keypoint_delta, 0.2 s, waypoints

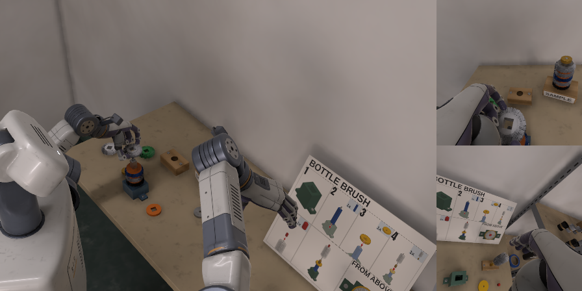R 119 902 822, 0 100 0, 99 0 12, 96, tips 15 -12 123, 21 106 124, 4 106 125, -13 107 122, -28 104 102. L -222 1147 1300, 40 91 -14, -34 0 -94, 33, tips 15 -14 111, 16 -78 110, 6 -45 63, -10 -43 56, -22 -42 51. Base. Camera 2116, 2 65 76, 100 -3 0

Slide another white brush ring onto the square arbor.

R500500500 L499513500506500515494500487t501493499i501506498m500500500r500500500l500500500 B500500500
